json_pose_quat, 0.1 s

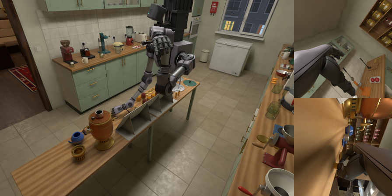R 476 -299 30, 42 -70 -58, 90 41 16, 10, tips 16 29 125, 22 63 125, 5 45 63, -12 43 56, -28 40 51. L 511 433 867, 27 67 -69, -50 -51 -69, 96, tips 15 12 123, 26 -105 124, 5 -106 125, -16 -106 122, -40 -102 103. Base. Camera 973 960 1117, -50 -66 -55, -81 58 4
{"right": {"position": [0.476, -0.299, 0.030], "rotation": [0.419, 0.511, 0.728, -0.184], "gripper": 0.010, "thumb": [0.016, 0.029, 0.125], "index": [0.022, 0.063, 0.125], "middle": [0.005, 0.045, 0.063], "ring": [-0.012, 0.043, 0.056], "little": [-0.028, 0.040, 0.051]}, "left": {"position": [0.511, 0.433, 0.867], "rotation": [0.392, -0.870, 0.299, -0.022], "gripper": 0.096, "thumb": [0.015, 0.012, 0.123], "index": [0.026, -0.105, 0.124], "middle": [0.005, -0.106, 0.125], "ring": [-0.016, -0.106, 0.122], "little": [-0.040, -0.102, 0.103]}, "base": [0.000, 0.000, 0.000]}

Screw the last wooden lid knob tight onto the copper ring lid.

{"right": {"position": [0.476, -0.299, 0.027], "rotation": [0.419, 0.510, 0.728, -0.184], "gripper": 0.000, "thumb": [0.018, 0.040, 0.122], "index": [0.021, 0.053, 0.122]}}
